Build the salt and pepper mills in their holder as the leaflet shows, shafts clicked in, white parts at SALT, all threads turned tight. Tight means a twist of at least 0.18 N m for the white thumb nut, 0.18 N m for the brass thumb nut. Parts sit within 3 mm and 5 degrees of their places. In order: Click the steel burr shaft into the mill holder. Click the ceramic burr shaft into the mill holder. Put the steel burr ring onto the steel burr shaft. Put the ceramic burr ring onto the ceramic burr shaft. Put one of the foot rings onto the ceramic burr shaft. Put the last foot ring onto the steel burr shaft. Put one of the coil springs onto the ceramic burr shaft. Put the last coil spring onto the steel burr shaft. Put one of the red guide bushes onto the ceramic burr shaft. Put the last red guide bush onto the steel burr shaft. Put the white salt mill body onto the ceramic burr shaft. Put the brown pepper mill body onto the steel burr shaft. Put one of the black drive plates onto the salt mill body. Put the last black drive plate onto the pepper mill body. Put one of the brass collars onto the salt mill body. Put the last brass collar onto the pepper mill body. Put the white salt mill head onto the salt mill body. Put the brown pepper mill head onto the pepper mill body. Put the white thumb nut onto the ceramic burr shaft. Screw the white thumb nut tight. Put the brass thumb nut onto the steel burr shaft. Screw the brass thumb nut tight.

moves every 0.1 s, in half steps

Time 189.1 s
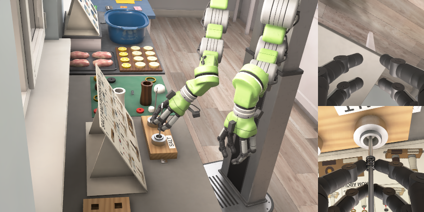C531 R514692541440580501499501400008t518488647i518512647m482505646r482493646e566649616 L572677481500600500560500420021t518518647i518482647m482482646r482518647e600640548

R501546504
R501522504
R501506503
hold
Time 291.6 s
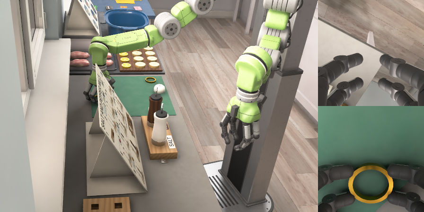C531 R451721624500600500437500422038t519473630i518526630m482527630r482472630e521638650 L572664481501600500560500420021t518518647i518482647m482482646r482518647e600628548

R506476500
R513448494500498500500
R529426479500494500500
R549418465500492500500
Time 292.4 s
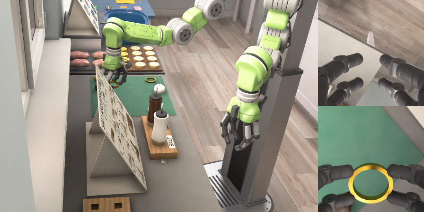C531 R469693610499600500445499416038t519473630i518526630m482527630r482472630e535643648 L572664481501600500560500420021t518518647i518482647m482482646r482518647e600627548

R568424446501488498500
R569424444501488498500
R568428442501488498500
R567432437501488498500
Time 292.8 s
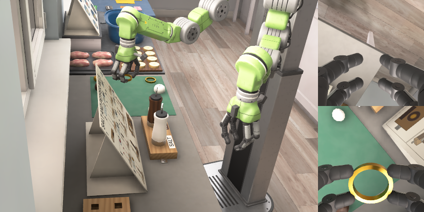C531 R483678597499600500453499412038t519473630i518526630m482527630r482472630e540640644 L572664481501600500560500420021t518518647i518482647m482482646r482518647e600627548

R568440431501486498500
R568448425501486498500
R565458419501486498500
R563466414499486497500
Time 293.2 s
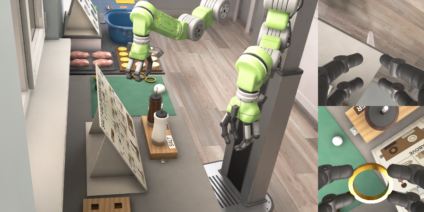C531 R496668581499600501462500408038t519473630i518526630m482527630r482472630e544633636 L572664481501600500560500420021t518518647i518482647m482482646r482518647e600628548

R561476409499484497500
R559486407498484499500
R556492403498484499500
R554496403498486499500
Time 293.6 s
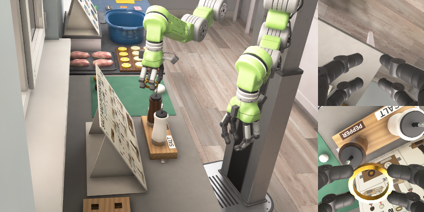C531 R507666563500600501471501404038t519473630i518526630m482527630r482472630e546629624 L572664481501600500560500420021t518518647i518482647m482482646r482518647e600628548

R553498402498486499500
R550502410497486501500
R540512431497488501500
R526522458496492501500
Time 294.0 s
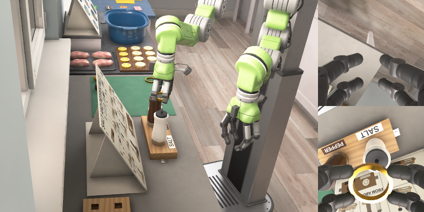C531 R517668542500600502482502402038t519473630i518526630m482527630r482472630e548624611 L572664481501600500560500420021t518518647i518482647m482482646r482518647e600628548

R511518483
R503506499
hold
Re501468503
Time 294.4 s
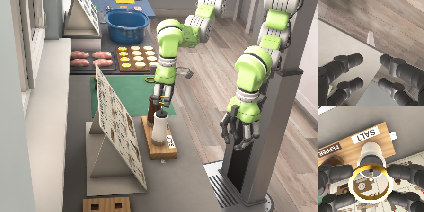C531 R518670541500600500482500402038t519473630i518526630m482527630r482472630e549625610 L572664481501600500560500420021t518518647i518482647m482482646r482518647e600627548

hold
hold
R501514503
R501530503
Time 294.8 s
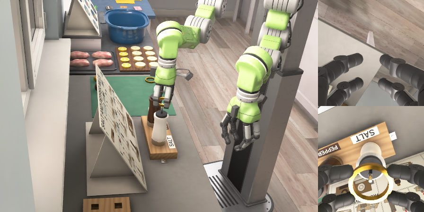C531 R518672541500600500482500402038t519473630i518526630m482527630r482472630e549625610 L572664481500600500560500420021t518518647i518482647m482482646r482518647e600627548

R501546504
R501554504500500500500
R501548504
R501530503
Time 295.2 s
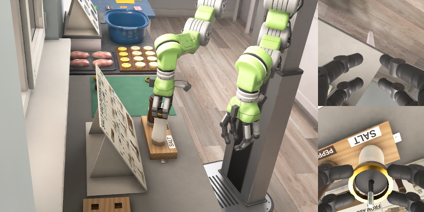C531 R518681541500600501482501402038t519473630i518526630m482527630r482472630e549628611 L572664481501600500560500420021t518518647i518482647m482482646r482518647e600628548

R501514503
hold
hold
hold
Rt500502500i500496499m500496499r500504499
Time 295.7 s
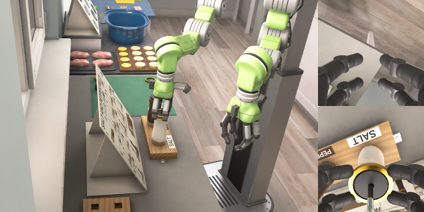C531 R518683541500600500482500402038t519473630i518526630m482527630r482472630e549629611 L572664481500600500560500420021t518518647i518482647m482482646r482518647e600627548

Rt500500501i500499500m500499500r500501500
R503498503500498500500t500499500i500501500m500501500r500499500
R503494503t500498500i500502500m500502500r500498500
R501468503500500500500t500497499i500503500m500503500r500498500
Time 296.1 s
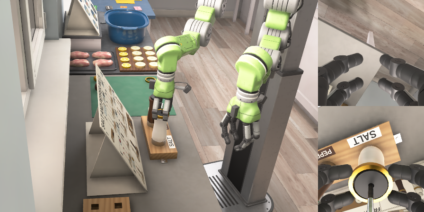C531 R518683541500600500483500401041t519471631i518528630m482529630r482470630e549629611 L572664481501600500560500420021t518518647i518482647m482482646r482518647e600627548

R498438506t500497500i500503500m500503500r500497501
R482424521t500497500i500503500r500498500
R462430539i500503500m500502500
R440454559
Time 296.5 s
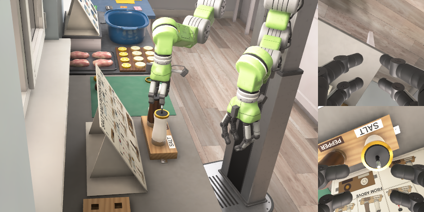C531 R512668545500600499483499401047t519468631i518531630m482531630r482468630e547626612 L572664481500600500560500420021t518518647i518482647m482482646r482518647e600627548

R424482575
R417498583
R416500584
R422502587
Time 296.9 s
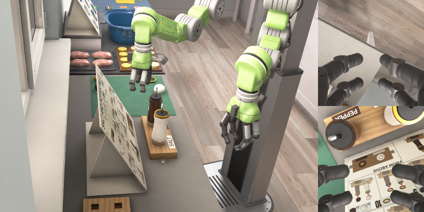C531 R495668562500600500483500401048t519468631i518532630m482532630r482468630e540628621 L572664481501600500560500420021t518518647i518482647m482482646r482518647e600627548

R431506592
R443510598
R455516605
R472522611
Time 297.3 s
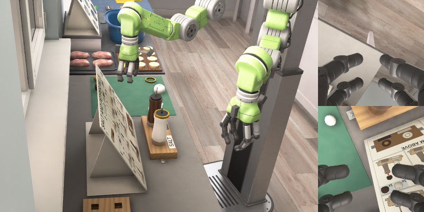C531 R484670583500600499483499401048t519468631i518532630m482532630r482468630e537632632 L572664481500600500560500420021t518518647i518482647m482482646r482518647e600627548

R489526613
R508530612
R520534609
R527536608
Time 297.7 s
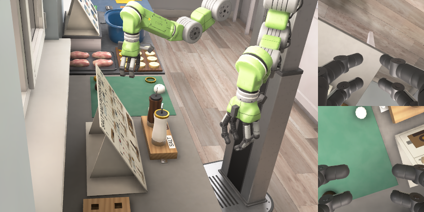C531 R486677606500600499483499401048t519468631i518532630m482532630r482468630e543640647 L572664481500600500560500420021t518518647i518482647m482482646r482518647e600627548

R531536607503498499500
R533538608
R531538607
R531538607
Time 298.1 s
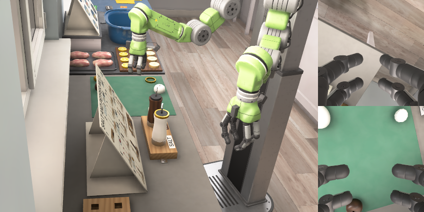C531 R492684628500600499484499401048t519468631i518532630m482532630r482468630e556647660 L572664481500600500560500420021t518518647i518482647m482482646r482518647e600627548

R531538607
R533540608
R534538606
R532538605502500501500
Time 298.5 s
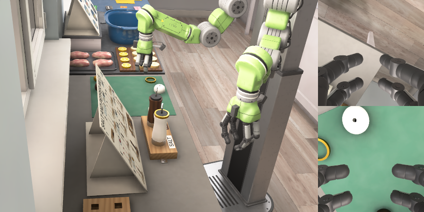C531 R499692650500600499484499401048t519468631i518532630m482532630r482468630e569651669 L572664481500600500560500420021t518518647i518482647m482482646r482518647e600628548

R532538605
R532538605
R533536603
R527530584
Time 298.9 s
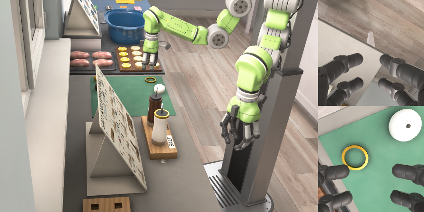C531 R506700672500600499484499401048t519468631i518532630m482532630r482468630e580654672 L572664481500600500560500420021t518518647i518482647m482482646r482518647e600628548

R520522563
R510514536
hold
hold
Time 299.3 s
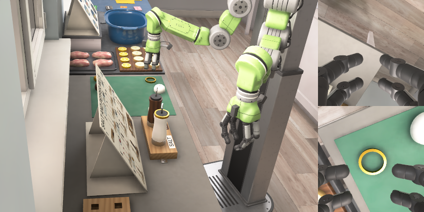C531 R507702678500600500484500401048t519468631i518532630m482532630r482468630e583654671 L572664481501600500560500420021t518518647i518482647m482482646r482518647e600628548

hold
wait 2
Re502464501
R500500500
hold
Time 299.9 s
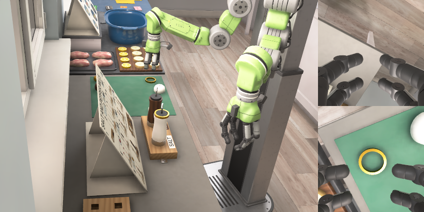C531 R507702678500600500484500401048t519468631i518532630m482532630r482468630e583654671 L572664481501600500560500420021t518518647i518482647m482482646r482518647e600628548

hold
hold
hold
R501510503e500510500 L502508501e500510500
R501526503e500526500 L502524501e500526500
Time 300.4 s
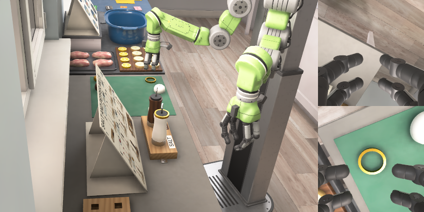C531 R507703678500600500484500401048t519468631i518532630m482532630r482468630e583655671 L572665481500600500560500420021t518518647i518482647m482482646r482518647e600628548

R502536501e500538500 L501536503e500538500
R502534501e500536500 L501534503e500536500
R502524501e500526500 L501522503e500524500
hold
